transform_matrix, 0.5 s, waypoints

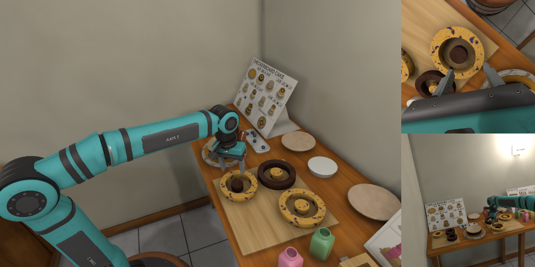R 537 -167 82, 2 -6 -100, -24 97 -7, 67. Base. Camera 39 -569 702, 56 61 -56, 65 -74 -16
matrix: -0.971 -0.238 0.023 0.537 -0.239 0.969 -0.064 -0.167 -0.007 -0.068 -0.998 0.082; gripper: 0.067
base: 0.000 0.000 0.000

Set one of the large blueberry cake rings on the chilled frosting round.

matrix: -0.971 -0.239 0.000 0.522 -0.239 0.971 0.007 -0.200 -0.001 0.007 -1.000 0.066
